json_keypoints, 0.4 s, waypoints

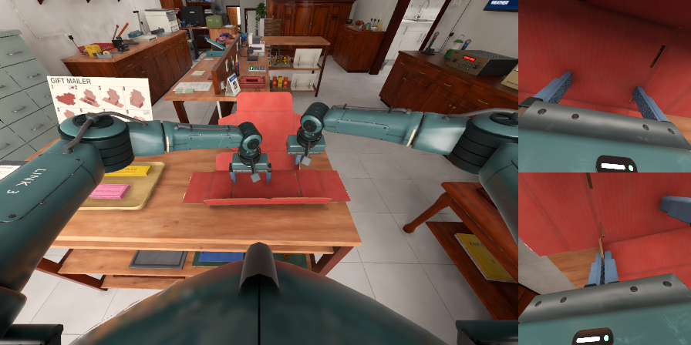R 579 -144 69, 28 0 -96, -3 100 0, 3. L 535 29 16, 14 0 -99, 0 100 0, 110. Base. Head 0 46. Camera 108 0 487, 70 0 -71, 0 -100 0
{"right": {"points": [545.4, -144.8, 183.8, 579.7, -156.0, 68.8, 579.1, -132.8, 68.7]}, "left": {"points": [518.3, 29.0, 134.8, 535.5, 93.8, 16.0, 535.0, -35.9, 16.0]}, "base": [0.0, 0.0, 0.000], "head": [0.000, 0.795]}

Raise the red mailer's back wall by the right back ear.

{"right": {"points": [501.2, -145.9, 144.2, 548.5, -155.8, 33.8, 547.5, -132.1, 33.8]}, "left": {"points": [518.6, 30.8, 120.9, 534.1, 96.1, 2.1, 535.6, -33.8, 2.0]}, "base": [-0.1, 0.0, 0.000], "head": [0.000, 0.794]}
